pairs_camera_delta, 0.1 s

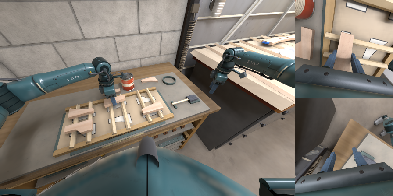R 399 -58 609, 0 69 72, -45 65 -62, 53. L -189 13 557, 0 70 72, 34 67 -66, 42. Base. Head 0 46. Camera 484, 0 -69 -72

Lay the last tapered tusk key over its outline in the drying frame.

R: position x=+0 y=+0 z=+0 | L: position x=+1 y=+6 z=+7 rotation rx=+0.5 ry=-0.2 rz=-1.0 grip=-10 | base forward=+0 left=+0 turn_left=+0.0 | head pan=+0.1 tilt=-0.1
